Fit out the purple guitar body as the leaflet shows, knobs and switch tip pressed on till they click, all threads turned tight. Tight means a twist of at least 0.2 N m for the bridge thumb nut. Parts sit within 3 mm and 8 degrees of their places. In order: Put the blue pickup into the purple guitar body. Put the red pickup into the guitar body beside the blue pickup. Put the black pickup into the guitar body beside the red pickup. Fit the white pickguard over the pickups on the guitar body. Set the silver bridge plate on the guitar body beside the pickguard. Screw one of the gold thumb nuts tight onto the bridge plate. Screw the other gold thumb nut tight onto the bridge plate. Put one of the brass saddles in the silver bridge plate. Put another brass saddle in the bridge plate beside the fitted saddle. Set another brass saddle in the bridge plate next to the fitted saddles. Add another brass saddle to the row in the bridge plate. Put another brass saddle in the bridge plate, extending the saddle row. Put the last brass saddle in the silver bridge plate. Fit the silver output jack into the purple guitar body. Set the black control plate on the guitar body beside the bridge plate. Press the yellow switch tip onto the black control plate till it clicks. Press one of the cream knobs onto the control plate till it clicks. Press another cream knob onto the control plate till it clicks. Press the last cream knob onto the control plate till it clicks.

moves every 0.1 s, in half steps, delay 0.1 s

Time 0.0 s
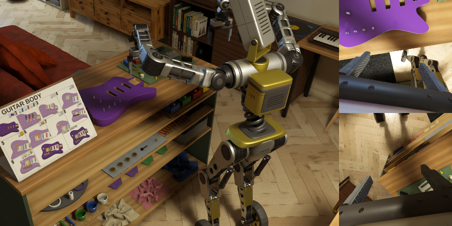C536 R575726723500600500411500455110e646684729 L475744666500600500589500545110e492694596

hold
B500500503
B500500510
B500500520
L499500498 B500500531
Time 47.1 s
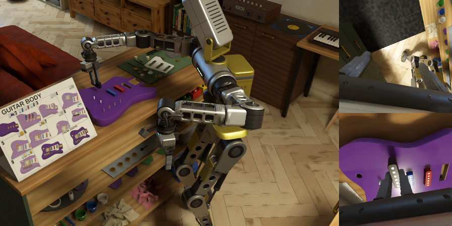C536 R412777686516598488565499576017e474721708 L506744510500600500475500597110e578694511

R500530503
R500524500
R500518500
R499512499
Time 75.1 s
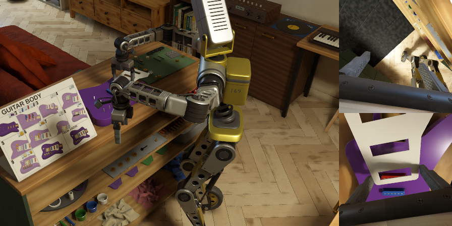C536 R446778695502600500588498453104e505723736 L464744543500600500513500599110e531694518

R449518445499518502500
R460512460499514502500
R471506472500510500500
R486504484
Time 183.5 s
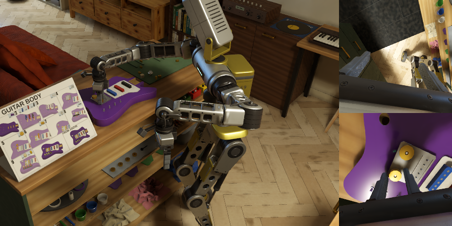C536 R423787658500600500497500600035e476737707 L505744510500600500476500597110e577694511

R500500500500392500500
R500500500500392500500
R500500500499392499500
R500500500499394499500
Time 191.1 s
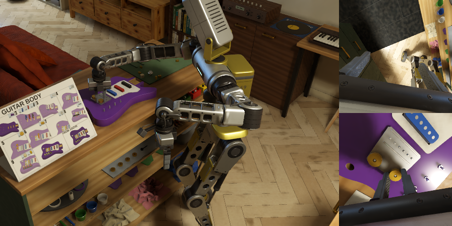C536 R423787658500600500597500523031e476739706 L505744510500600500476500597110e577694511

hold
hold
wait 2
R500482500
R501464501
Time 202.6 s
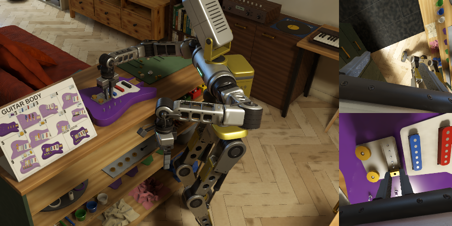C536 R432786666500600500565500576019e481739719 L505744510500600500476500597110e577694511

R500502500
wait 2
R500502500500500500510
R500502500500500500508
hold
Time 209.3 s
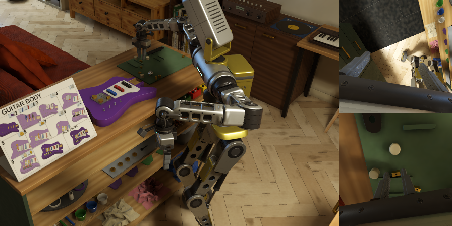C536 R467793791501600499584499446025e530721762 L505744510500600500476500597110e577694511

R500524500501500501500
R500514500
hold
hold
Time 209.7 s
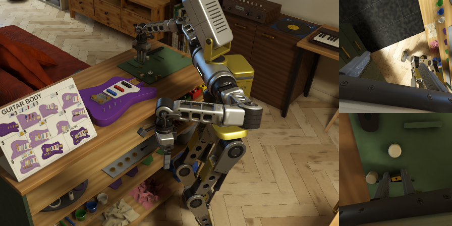C536 R467797790500600500584500446025e529721761 L505744510500600500476500597110e577694511

R500498500500500500475
hold
R500500500
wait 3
R500482500
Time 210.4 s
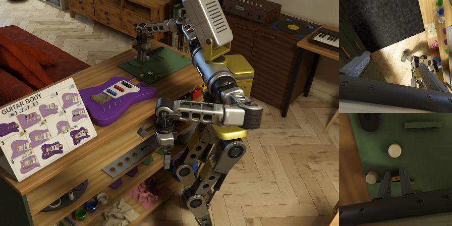C536 R467797790500600500584500446019e530721761 L505744510500600500476500597110e577694511

R499462499
R496444487500496500500
R490438468500490500500
R480448440499478499500
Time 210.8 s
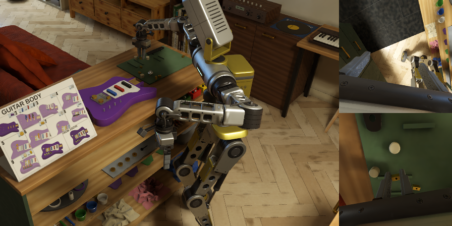C536 R466789789500600500585500447019e532720762 L505744510500600500476500597110e577694511

R470462414499470499500
R466470401500466500500
R466472398500464500500
R466474398499464499500
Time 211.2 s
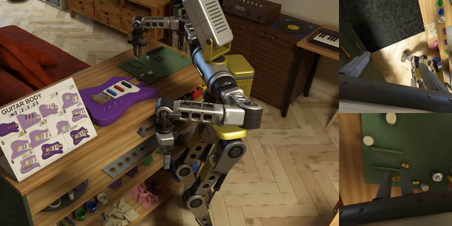C536 R461780772500600500594500466019e532720762 L505744510500600500476500597110e577694511

R466478398499466499500
R465482397500466500500
R465486397499464501500
R465490397499464501500e446502482
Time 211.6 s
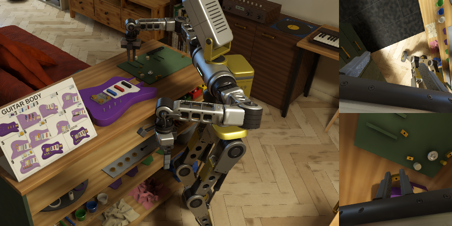C536 R453775750500600501600500492019e524721760 L505744510500600500476500597110e577694511

R466496395500464500500e442498478 Le500498500
R465500394500464500500
R464500395500466500500
R465506397499466499500
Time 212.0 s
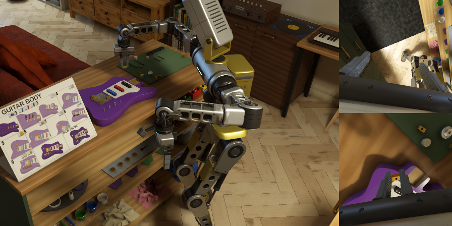C536 R446774726500600501598500520019e512721755 L505744510500600500476500597110e577694511

R465512396497466500500
R466514395499464501500
R466514395499464501500
R466518398500466500500e435500435
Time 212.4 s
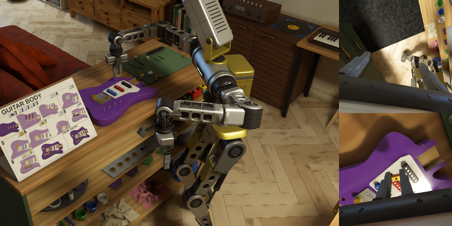C536 R438776703500600500589500546019e497722745 L505744510500600500476500597110e577694511

R465520399500466500500
R467520405499468501500
R474520415499470501500
R479516435499478501500
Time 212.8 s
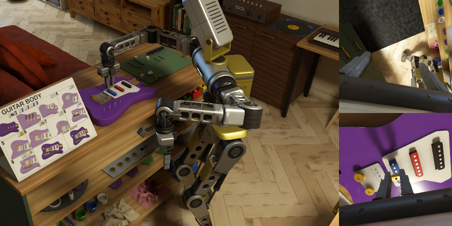C536 R431780681501600500574499567019e484723729 L505744510500600500476500597110e577694511

R485510454500484500500
R493504477
hold
hold
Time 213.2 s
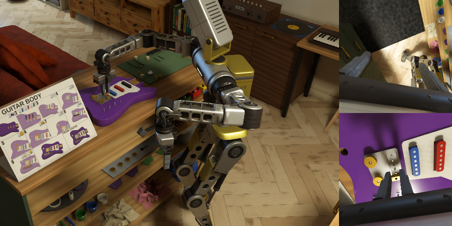C536 R428782670501600500565499576019e479725720 L505744510500600500476500597110e577694511

hold
R500500500
R500502500
R500504500
R500508500
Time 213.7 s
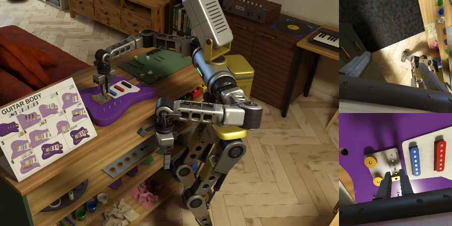C536 R427782670501600500565500576019e479725720 L505744510500600500476500597110e577694511

R500510500
R500512500
R500512500
R500512500
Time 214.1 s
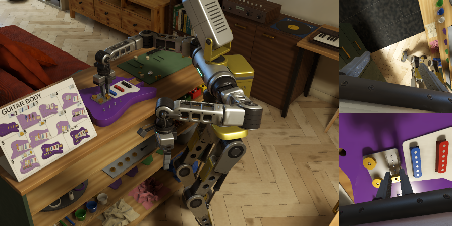C536 R428784670501600500565500576019e479726720 L505744510500600500476500597110e577694511

R500510500
R500508500
hold
hold
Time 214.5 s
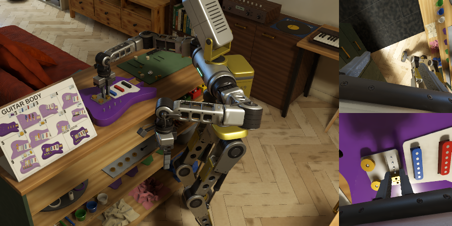C536 R428787670501600500565500576019e479727720 L505744510500600500476500597110e577694511

R500502500500500500510
R500502500500500500508
hold
hold
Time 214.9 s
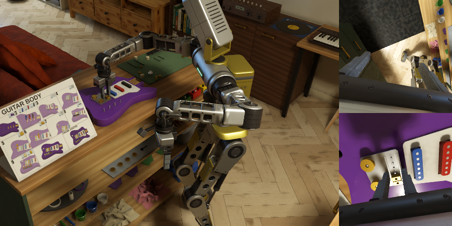C536 R428787670501600500565500576027e479727720 L505744510500600500476500597110e577694511

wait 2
R499480501
R501462504500502500500
R509452519500510500500
R517452536500518500503
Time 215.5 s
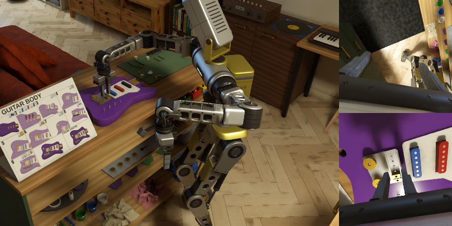C536 R428783670500600500566500575027e479725721 L505744510500600500476500597110e577694511

R526464555500526500500
R534480569500534500500
R538488577500538500500
R539492578500538500500
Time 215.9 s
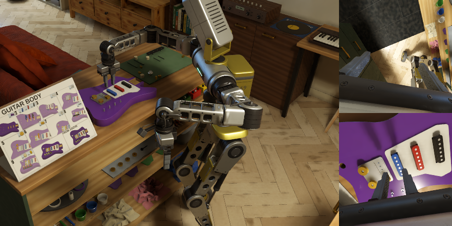C536 R433775682500600500579500561030e485722732 L505744510500600500476500597110e577694511

R538498577501538499500
R538504577501538499500
R538506577500538500500
R538508577500538500500
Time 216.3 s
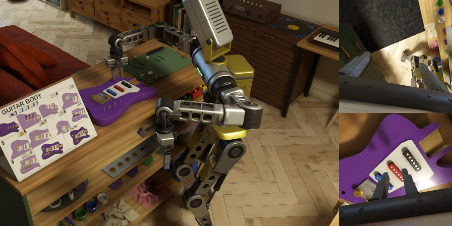C536 R441774699500600500593500536030e497722745 L505744510500600500476500597110e577694511

R538512577500538500500
R538514577501538499500
R536516578500538497500
R536518575500538500500
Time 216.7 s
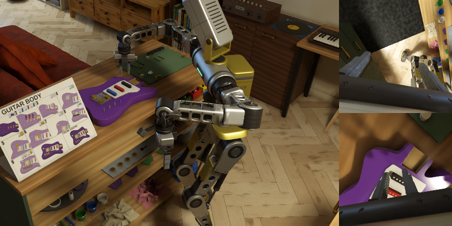C536 R450777716500600500600500507030e511722754 L505744510500600500476500597110e577694511

R536518575500538500500
R536518575500538500500
R538520577500538500500
R536518575500536500500
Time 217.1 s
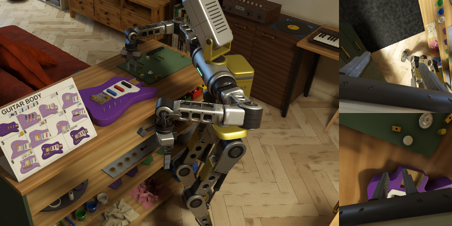C536 R458781733500600500597500477030e524721760 L505744510500600500476500597110e577694511

R534516569500534500500
R531516564501532499500
R523512549501524499500
R517508533500516500500
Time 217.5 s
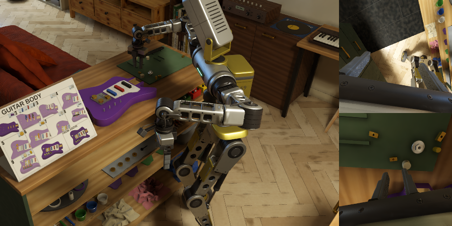C536 R465785749500600500588500452030e535719762 L505744510500600500476500597110e577694511

R508504517500508500500
hold
R499500499500500500500
hold
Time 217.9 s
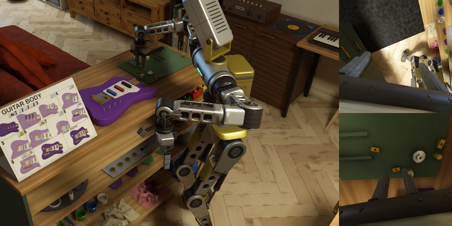C536 R467786753500600500584500446030e538719763 L505744510500600500476500597110e577694511

R500502500
R500512500
R500526500
R500536500
R500542500
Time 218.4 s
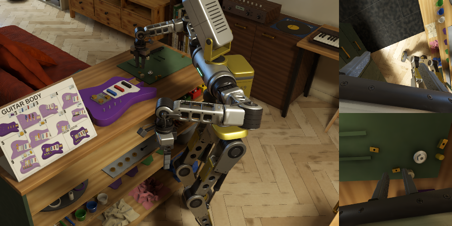C536 R467788753500600500584500446030e537719763 L505744510500600500476500597110e577694511

R500536500
R501528501
R500514500
R501504499
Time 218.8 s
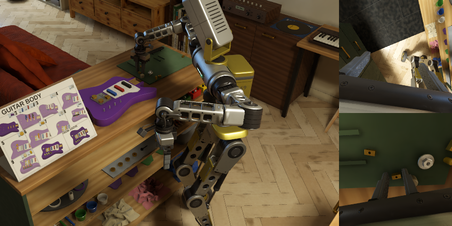C536 R467796753500600500584500446030e535719762 L505744510500600500476500597110e577694511

hold
R500500500500500500470
hold
hold
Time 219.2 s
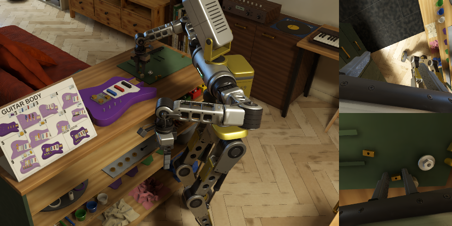C536 R467797753500600500584500446025e535719762 L505744510500600500476500597110e577694511

hold
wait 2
R500484500
R499466499
R496448493500496500500
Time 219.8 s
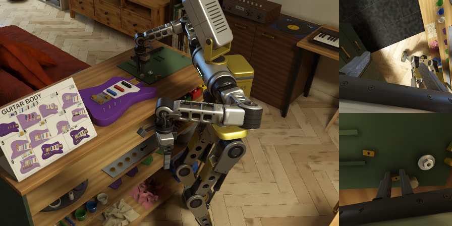C536 R467796753500600500584500446019e536719763 L505744510500600500476500597110e577694511

R491440481500490500500
R481450461500480500500
R469466442500470500500
R463476433500466500500
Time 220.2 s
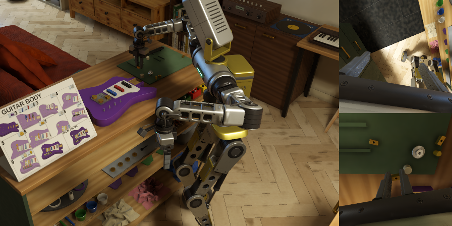C536 R465784749500600500588500453019e535719762 L505744510500600500476500597110e577694511

R463478430500464500500
R463478430500464500500
R463480430500464500500
R463482430500464500500e443500479
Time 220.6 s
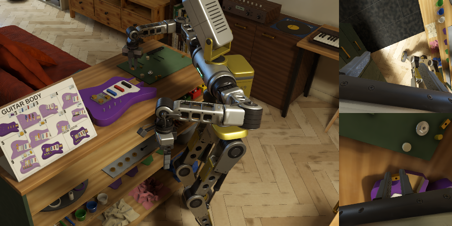C536 R457779733500600500598500479019e524721760 L505744510500600500476500597110e577694511

R463482430500464500500e442496475 Le503494500
R462484429500464500500e440498473
R462486429499464501500e439500469
R463496430500466500500
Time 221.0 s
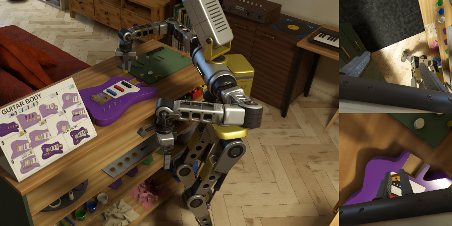C536 R449775718500600500600500506019e511721754 L505744510500600500476500597110e577693511

R465504429500466500500
R464510428499464501500
R462512429499464501500
R462514429500464500500
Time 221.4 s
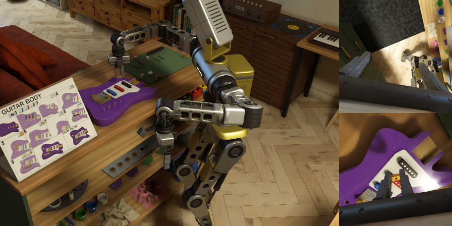C536 R441775702500600500594500533019e498722746 L505744510500600500476500597110e577693511

R462516429500464500500
R463518430500464500500
R465516432499466501500
R468514435499468501500
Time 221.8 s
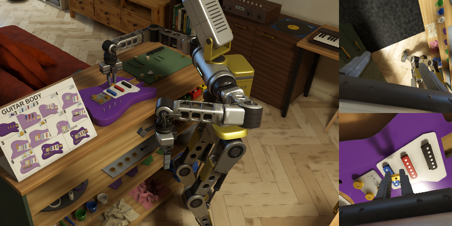C536 R433779686501600500582499558019e487724734 L505744510500600500476500597110e577693511

R470514443500472500500
R476512456501478501500
R484508471500486503500
R494504487499492501500
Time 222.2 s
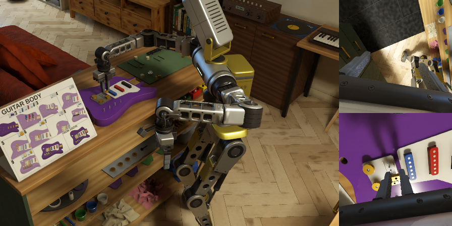C536 R426782674500600500567500574019e480725722 L505744510500600500476500597110e577693511

R499500496
hold
hold
R500502500501502499500
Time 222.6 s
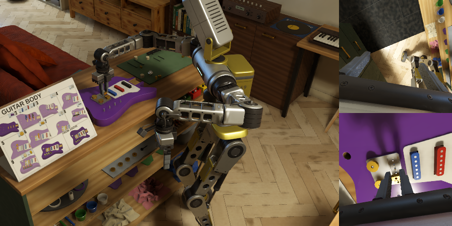C536 R425782672500600500565500576019e479725720 L505744510500600500476500597110e577693511

R500506500
R500510500
R500512500
R500512500
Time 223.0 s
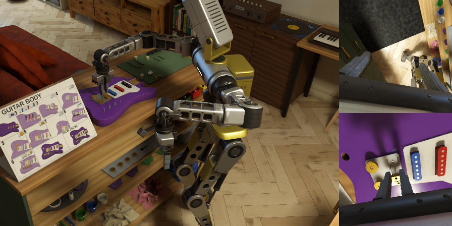C536 R425784672500600500565499576019e479726720 L505744510500600500476500597110e577693511

R500512500
R500510500
R500510500
hold
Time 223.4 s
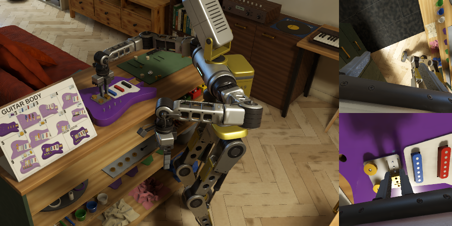C536 R425786672500600500565500576019e479727720 L505744510500600500476500597110e577693511

R500506500
hold
hold
R501506501
R501504501
hold
R503504503
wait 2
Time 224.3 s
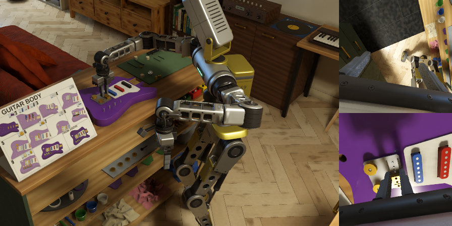C536 R426786672500600500565500576019e479727720 L505744510500600500476500597110e577693511

hold
R501500501500500500510
R501500501500500500508
R500500500
